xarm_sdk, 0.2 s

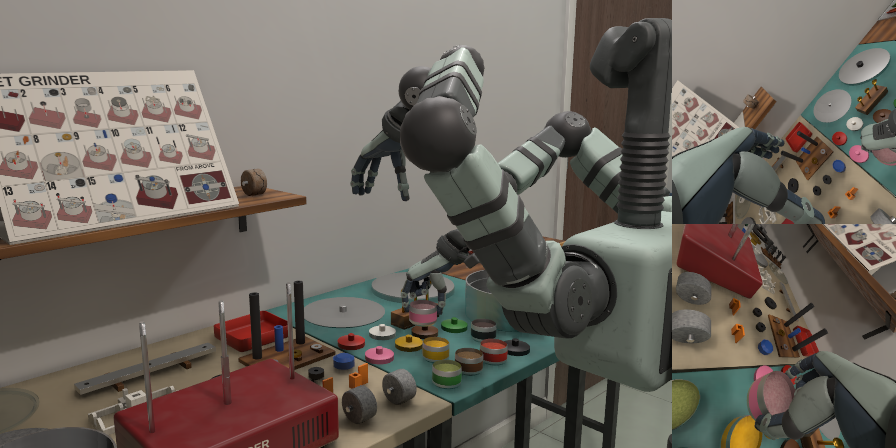R 416 96 121, 1 0 -100, 80 60 1, 32, tips 12 8 105, 12 69 105, 5 37 53, -8 35 47. L 401 213 369, 0 0 -100, -100 0 0, 81, tips 13 10 103, 18 -89 104, 3 -89 105, -11 -90 102. Base. Camera -404 984 573, 75 -62 -23, -64 -77 -2
right.set_servo_cartesian([416.0, 95.8, 120.6, 179.7, 0.2, 127.0])
right.set_gripper_position(341)
right.move_thumb(12.3, 8.4, 104.5)
right.move_index(12.2, 69.3, 105.4)
right.move_middle(5.3, 37.4, 52.7)
right.move_ring(-8.4, 35.4, 47.1)
left.set_servo_cartesian([400.6, 212.6, 369.3, 179.9, 0.0, -90.0])
left.set_gripper_position(850)
left.move_thumb(12.6, 10.3, 103.3)
left.move_index(17.7, -89.0, 104.3)
left.move_middle(3.3, -89.5, 105.3)
left.move_ring(-10.6, -90.1, 102.1)
base.move(0.0, 0.0, 0.0)

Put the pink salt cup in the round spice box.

right.set_servo_cartesian([414.3, 46.5, 141.0, 180.1, -0.2, 128.5])
right.set_gripper_position(179)
right.move_thumb(13.7, 24.6, 102.5)
right.move_index(13.7, 52.4, 103.5)
right.move_middle(5.3, 37.4, 52.6)
right.move_ring(-8.4, 35.5, 47.0)
left.set_servo_cartesian([401.2, 211.8, 369.3, 179.9, 0.1, -90.0])
